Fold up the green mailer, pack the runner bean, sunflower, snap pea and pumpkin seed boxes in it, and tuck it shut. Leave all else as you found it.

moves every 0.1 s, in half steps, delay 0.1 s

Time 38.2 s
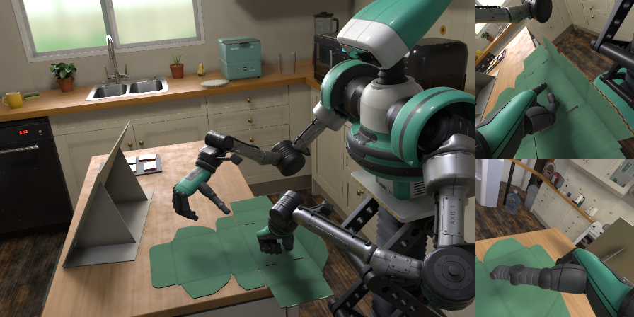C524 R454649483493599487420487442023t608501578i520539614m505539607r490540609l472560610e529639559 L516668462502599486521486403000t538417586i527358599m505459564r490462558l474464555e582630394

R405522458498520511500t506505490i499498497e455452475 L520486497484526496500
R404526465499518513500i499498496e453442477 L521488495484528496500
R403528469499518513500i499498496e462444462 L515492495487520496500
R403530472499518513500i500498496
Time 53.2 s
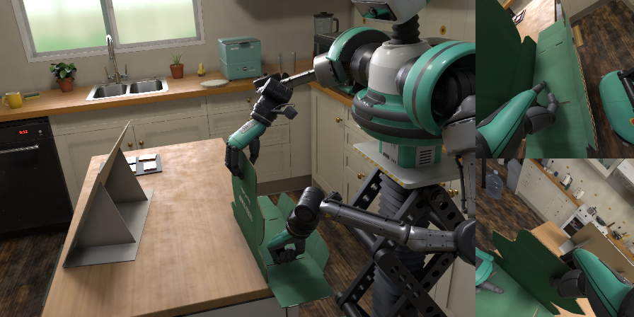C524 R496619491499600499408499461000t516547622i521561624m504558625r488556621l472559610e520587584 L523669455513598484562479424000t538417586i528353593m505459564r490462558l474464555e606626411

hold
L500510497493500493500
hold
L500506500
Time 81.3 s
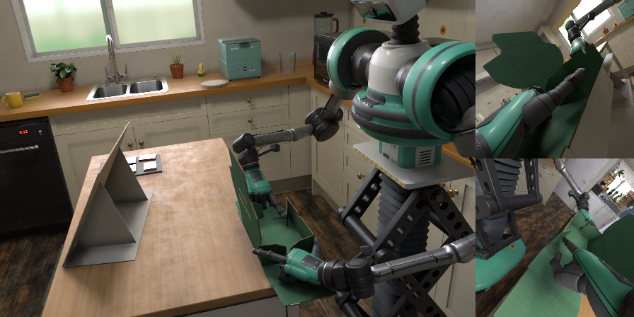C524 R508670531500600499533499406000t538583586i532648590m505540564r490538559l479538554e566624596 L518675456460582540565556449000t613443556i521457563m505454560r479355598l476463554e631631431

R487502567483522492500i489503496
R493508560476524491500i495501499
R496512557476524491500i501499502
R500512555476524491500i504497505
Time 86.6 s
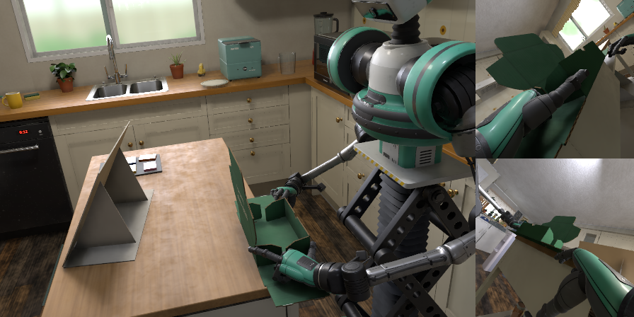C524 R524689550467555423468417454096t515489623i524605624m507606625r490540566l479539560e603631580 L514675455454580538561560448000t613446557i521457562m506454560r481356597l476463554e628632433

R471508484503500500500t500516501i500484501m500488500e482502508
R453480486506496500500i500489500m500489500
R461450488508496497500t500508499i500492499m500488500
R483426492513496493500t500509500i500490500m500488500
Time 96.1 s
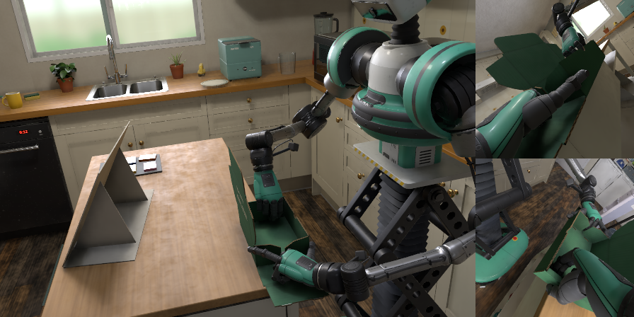C524 R514664515494597524523525406011t515532625i524558625m506557625r490540566l478539560e554621593 L514675455454580538561560448000t613446558i521456562m506454561r481355597l476463554e628632433

Ri500496500m500495500
Ri500495500m500501500
Rt500504499i499499499m500499499
Rt502516495i498495498m499494497r500500499l501501499
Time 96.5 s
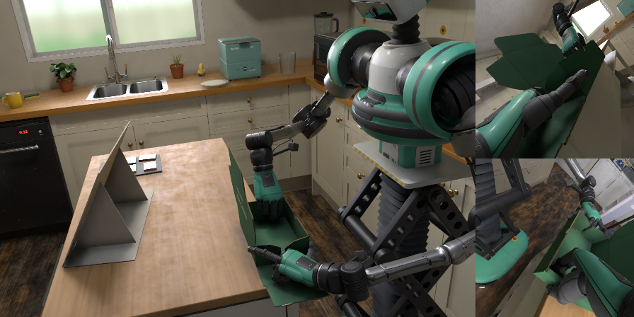C524 R514664515495597524522524406008t515531625i524554626m506555625r490540566l478539560e554621593 L514675455454580538561560448000t613446558i521456562m506454561r481355597l476463554e628632433

Rt503529489i497489495m499487494r500500497l501501497
R496506499t505536483i496484493m499484491
R497510497r500500497
Rr500500497l501500498
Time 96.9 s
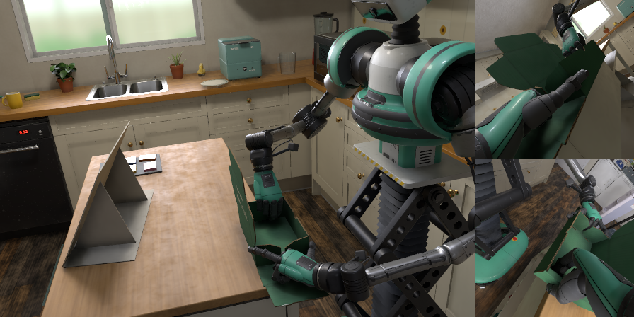C524 R514665515495597524523524406004t514534624i521553625m505552624r490541564l479540557e554621593 L514675455454580538561560448000t613446558i521456562m506454561r481355597l476463554e628632433

R496508499t505535483l501501498
Rr500500497l501500498
Rl500500498
hold
R493512499t505535483r500500497l500500498
R493518499
Rm501487493l500501498
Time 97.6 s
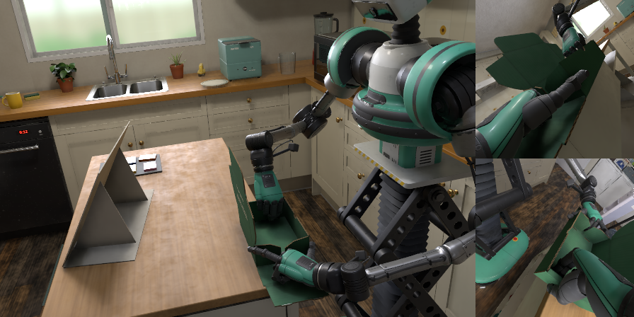C524 R514665515495597524523524406004t514533624i520552624m504551624r490542561l479540554e554621593 L514675455454580538561560448000t613446558i521456562m506454561r481355597l476463554e628632433

R494516500i499486493m501486492r500501497l500501498
hold
hold
R494520500m500486493r500501498l500501499
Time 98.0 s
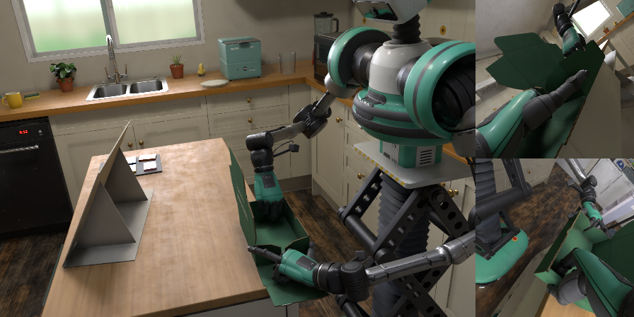C524 R514665515494597523523524406004t514533624i517551623m505551623r490543558l478541552e554621593 L514675455454580538561560448000t613446558i521456562m506454561r482355597l476463554e628632433

R494524500
hold
hold
hold
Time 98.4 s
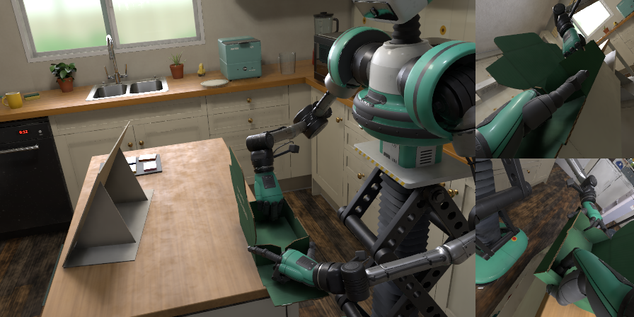C524 R514666514494597523523524405003t515532624i517550623m506550623r490544557l478542551e554621593 L514675455454580538561560448000t613446558i521456562m506454561r482355597l476463554e627632433

Rt500497500i501497499m500499500l501500500
Rt499490500i499500500
Rt499488499
Rt499490499i499501501
Rt500498500m500501500
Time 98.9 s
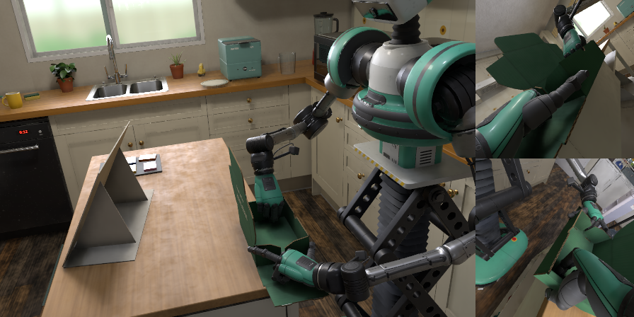C524 R515667514495597523523524405013t513521624i518548622m506549623r490544557l479542551e555621593 L514675455454580538561560448000t613446558i521456562m506454561r482355597l476463554e628632433

Rt501505500
Rt501508501
Ri500502501
R493512507
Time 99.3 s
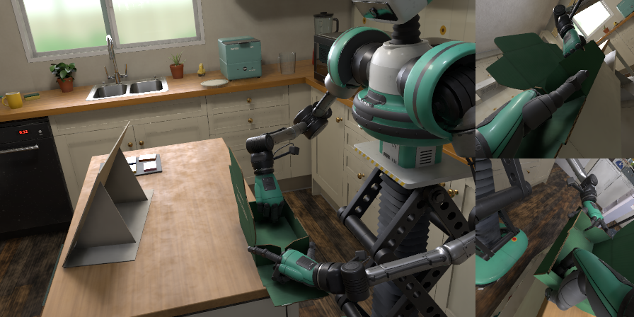C524 R515667514495597523523524405008t514526624i518548622m506550623r490544557l479542551e554621593 L514675455454580538561560448000t613446558i521456562m506454561r482355597l476463554e628632433

Rt500503500
Rt500504499
Rt501505499
R495512506t501504500i501505502m501501502r500496509l500497509
R494510503t501509498i505507502m500501501
R496506502t502522494i504500500m500495498r500498505l500499505
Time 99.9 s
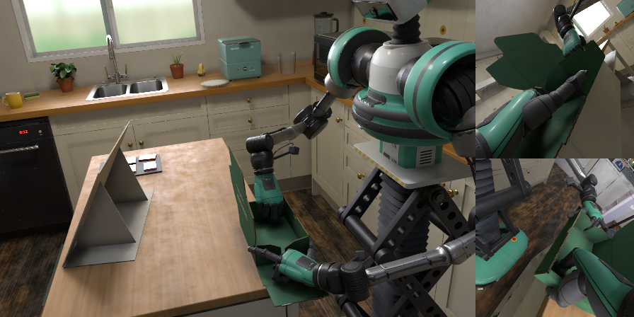C524 R514667514494597523522524405007t515528625i519549623m506551624r490540563l479539557e554621593 L514675455454580538561560448000t613446558i521456562m506454561r482355597l476463554e628632433

Rt503533487i502493496m499490494r500501498l500501498
Rt503534485i499489494m499488492r500500497l501501497
Rt503534485i498487494m499487492r500500497l501501498
Rm499487493r500500497l501501498
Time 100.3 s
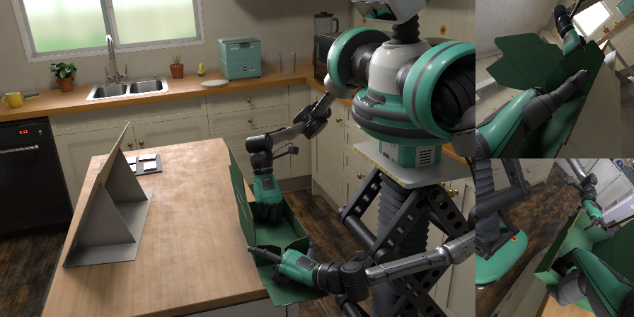C524 R514667514494597523522524405003t516532624i523550622m505550623r490540562l479540556e554621593 L514675455454580538561560448000t613446558i521456562m506454561r482355597l476463554e628632433

hold
Rt502535484i494489495m500489494r500501497l500500498
hold
Ri494487494r500501497l500500498
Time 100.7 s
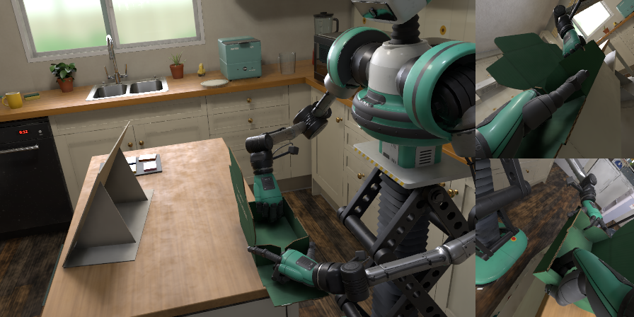C524 R514667514494597523522523405003t516531624i523549623m506549623r490541559l479541553e554621593 L514675455454580538561560448000t613446558i521456562m506454561r482355597l476463554e628632433

Rt502527490i497490495m499492495r500500498
R499504501t501509498i500497499m500497499r500499500l500501500
R499500507t500499500i501501500m500501500r500499501l500500501
R497494509i501501500
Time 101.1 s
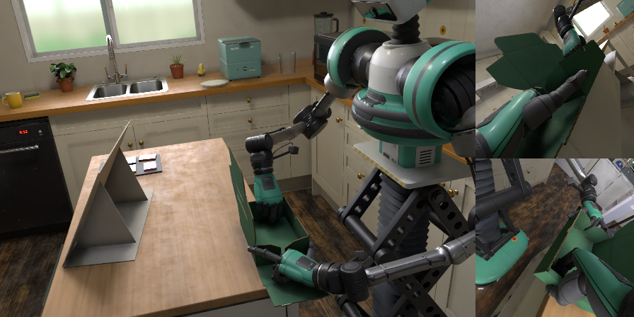C524 R514667514495597523523524406006t516530625i523551623m506550624r490541558l478541553e554621593 L514675455454580538561560448000t613446558i521456562m506454561r482355597l476463554e628632433

R496486510t500498499i501501499m500501499r500500501
R495478511500502500500t500497500i501501499m500501499
R495474511496502499500t500496500i501502499m500503499
R493476510489502498500t500498500i500502499
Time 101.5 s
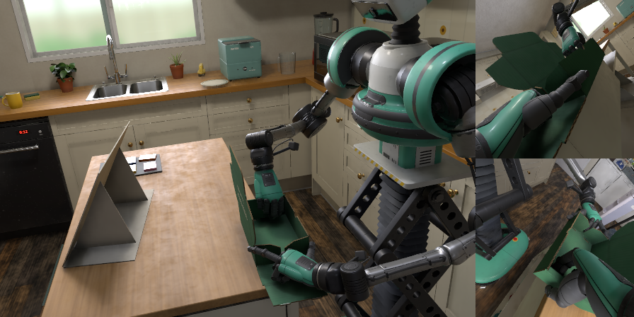C524 R514663515495597523523523405011t516527624i525554623m506553623r490543561l478541553e554620594 L513675455454580538561560448000t613446559i521456563m506453561r483355597l476463554e628632433

R493482510484502496500i500502500 Lt498493497m499503499r500502502
R492488509483502498500t500501500 Lr499502503
R496496504484502496500m500499500r500499499 Li500501501r498502503
Lt499495498m499503499r498502503
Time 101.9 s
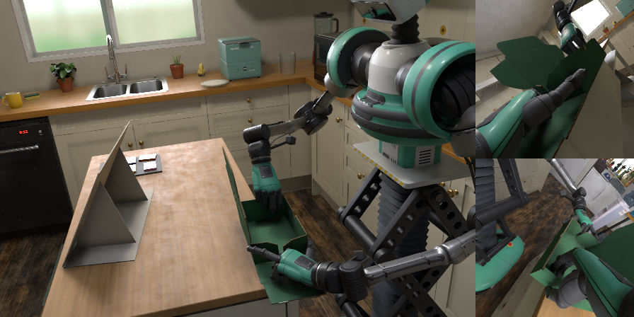C524 R514660517497599512522512403015t516527624i525557623m506557624r490541559l478541553e557619598 L513675456453580537560560447000t613443556i521456562m505454560r482356599l476463554e627632433

Ri499497499m500497499 Lt499497498r499500500
L501520496503500500500r501499499
Ri499497499
Ri499497499 L501518496
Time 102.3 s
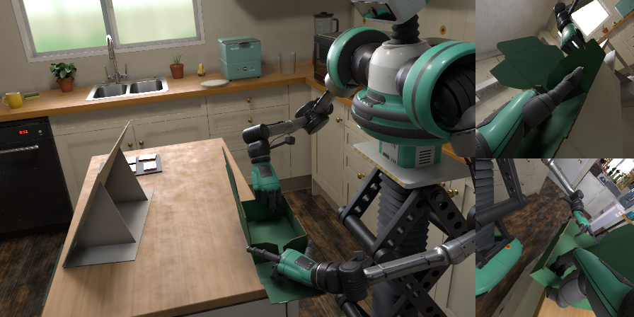C524 R514660517498599511522511403014t516527624i525557623m506556624r490541559l478541553e557619598 L513675456453580538560560447000t613442553i521456562m505455559r482356599l476463554e627632433

Ri500496499m499497499 L503512494
L501504496
L500500497t499498499m501501503r501499498
Ri499497499m500497499 L497496500t500498498
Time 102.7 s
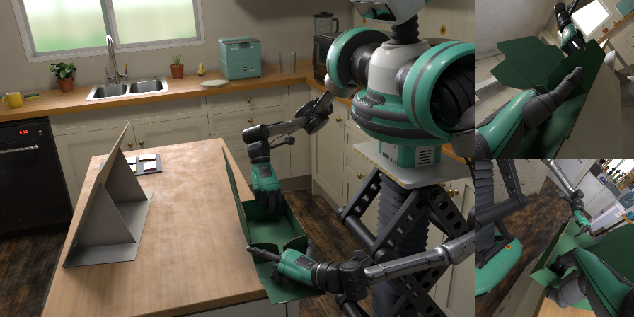C524 R514660516498599511522511403013t516527624i525555623m505554623r490541559l478541553e557619598 L513675455454580538561560447000t612440553i521457563m505457560r482356598l476463554e628632433

L496496504t500498497m501500503r500499499
L497498509501502501500t500500501m501500503
Rm500499499 L499500510t500501503m500501501
L500502508500502500500t499502505m500502500
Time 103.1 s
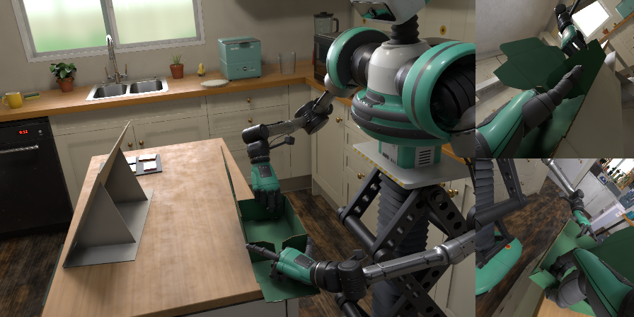C524 R513660517498599511522511403014t516525625i524554623m505553623r490541559l478541553e557619598 L513674457454580539560560447000t612440553i521457563m506457563r482355597l476463554e627632433

Rt501503499i499499499m500500499 Lm499503499r501498498
Rt501504499m501501500 Lt499503506r502498497
R500500500t501505499i499500500 L500500500t499504507m499503499r504498497
Rt500506499 Lt499502505r505498497
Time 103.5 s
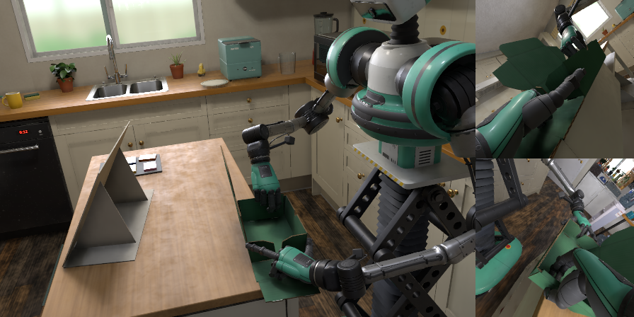C524 R514660517498599511522511403015t517524625i524554622m506554622r490541559l478541553e557619598 L513674457454580539560560447000t612443559i521457563m505459563r481354596l476463554e627632433

Ri500499500m500501501 Lt500499500m500502500r505499498
Rt500506499i501499500 Lt500499499m501501502r505500500
Rt500507499 Lm502500503r505502502
Rt500507498
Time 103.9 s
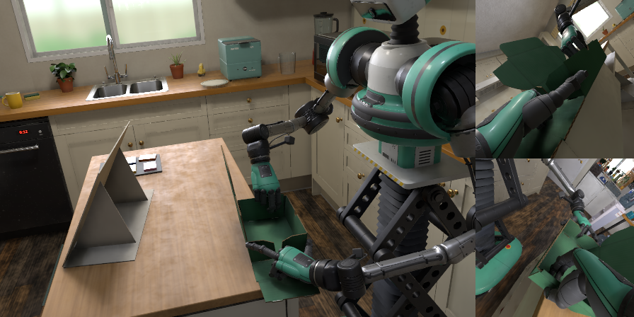C524 R514660517498599511522511403015t517525625i525555623m506555623r490541559l478541553e557619598 L513674457454580539560560447000t612444559i521457563m506460562r482354596l476463554e627632433

Rt499508498
Rt499508498 L500504503
Rt499509498
L502506504
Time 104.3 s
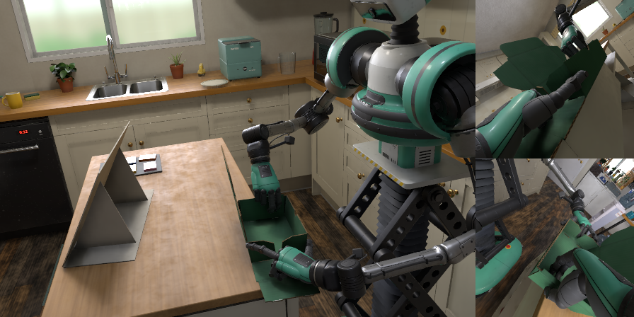C524 R514660517498599511522511403014t517526624i525555623m506555623r490541559l478541553e557619598 L513674457454580539560560448000t612444559i521457563m507460563r483355597l476463554e627632433

Rt499510497i499499499 L502510504
Rt499510497 L502516504
Rt499511497 L503520503t500497496m498500501r500502503
L503524503500502500500m498501502
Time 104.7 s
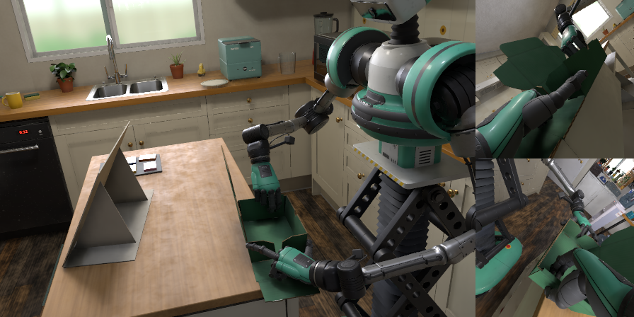C524 R514660517498599511522511403013t517527624i524555623m506555623r490541559l478541553e557619598 L512675457453580539560561448000t612444558i521457563m506458562r482355596l476463554e627632433

Rt500511497 L503526503t500498498m499501502r500502503
Lt500499498m499501502r502502503
Lt500500501r503501502
Rt500511497 Lt500499500m500501503r505501501
